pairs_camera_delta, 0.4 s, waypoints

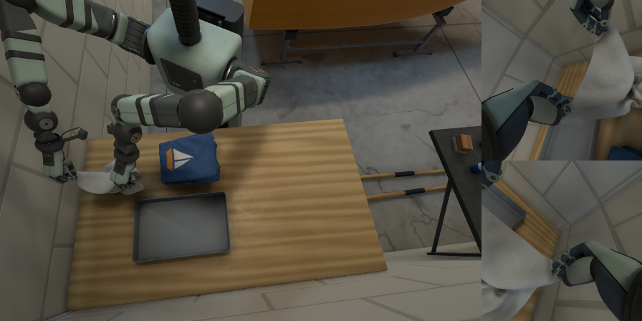R -542 45 756, -3 36 93, -16 92 -36, 0, tips 12 36 103, 18 45 105, 3 47 105, -10 42 102. L -363 59 758, -4 34 94, 46 -83 32, 0, tips 13 -38 102, 18 -49 104, 3 -50 104, -11 -47 102. Base. Camera 982, 3 -35 -94

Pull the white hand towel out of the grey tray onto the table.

R: position x=+1 y=-2 z=-1 thumb thumb_x=+2 thumb_y=+11 thumb_z=-5 index index_x=-2 index_y=-7 index_z=-3 middle middle_x=+1 middle_y=-4 middle_z=-2 ring ring_x=+0 ring_y=+0 ring_z=+0 | L: position x=+0 y=-1 z=+0 rotation rx=-0.1 ry=+0.0 rz=-0.1 thumb thumb_x=+1 thumb_y=-8 thumb_z=-3 index index_x=-1 index_y=+7 index_z=-3 middle middle_x=+0 middle_y=+1 middle_z=+0 ring ring_x=+0 ring_y=+0 ring_z=+0 | base forward=+0 left=+0 turn_left=+0.0
